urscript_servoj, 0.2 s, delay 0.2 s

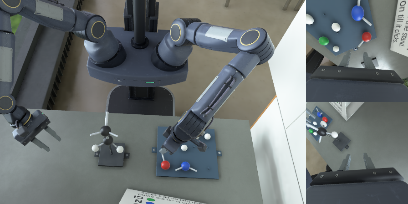R joints 35 34 22 88 3 52 116, 529 -275 164, 20 51 -84, 71 -66 -23, 40. L joints 27 49 42 95 -42 55 -89, 492 136 98, -4 -29 -96, 86 -50 11, 40. Torso joints 494. Base. Camera 887 68 1043, -53 1 -85, -4 100 3
servoj([0.6055, 0.5905, 0.3786, 1.5403, 0.0461, 0.9091, 2.0186]) # right
rq_move(162) # right
servoj([0.4653, 0.8639, 0.7247, 1.6561, -0.7320, 0.9631, -1.5511]) # left
rq_move(162) # left
set_torso([0.494])
set_base([0.000, 0.000, 0.0000])

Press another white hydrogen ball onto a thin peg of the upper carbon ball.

servoj([0.6048, 0.5898, 0.3785, 1.5392, 0.0460, 0.9104, 2.0197]) # right
servoj([0.3700, 0.7358, 0.5637, 1.8401, -0.9982, 0.8961, -1.3063]) # left
set_base([0.000, 0.000, 0.0004])
